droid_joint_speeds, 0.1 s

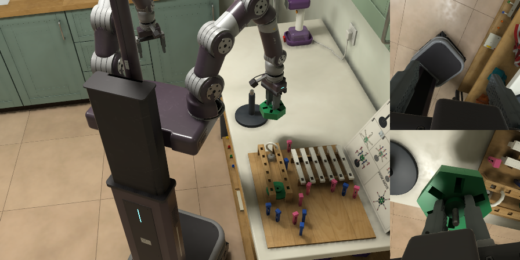R joints 33 20 29 114 -3 17 4, 318 -358 203, -1 -1 -100, -56 -83 1, 27. L joints 5 20 16 111 0 33 35, 412 219 273, 0 0 -100, 64 -77 0, 94. Torso joints 826. Base. Camera -1031 -707 1363, 65 34 -68, 40 -91 -7

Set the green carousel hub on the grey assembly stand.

[-0.84, 0.16, -0.21, -0.35, 0.03, 0.45, 0.15, 1.00, 0.00, 0.00, 0.00, 0.00, 0.00, 0.00, 0.00, 0.00, 0.000, 0.000, 0.000, 0.00]
